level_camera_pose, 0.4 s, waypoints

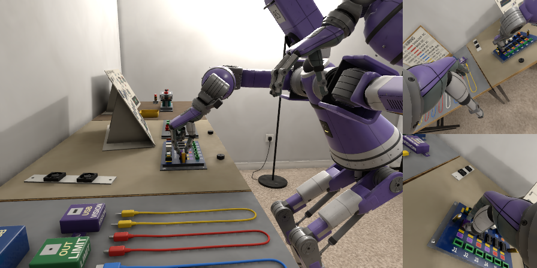R -59 270 798, 0 100 0, -100 0 -9, 1, tips 15 34 124, 17 57 126, 6 45 63, -10 43 56. L 223 58 602, 0 100 0, 99 0 10, 96, tips 15 12 123, 21 -106 124, 4 -106 125, -13 -107 122. Base. Camera 317, 0 26 96, 100 -1 0
R485567449500600500400500491001t500500500i500500500m500500500r500500500 L556514400500600500599500510096t500500500i500500500m500500500r500500500 B500500500

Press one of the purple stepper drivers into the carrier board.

R485570450500600500400500491000t503527488i504473487m500500499
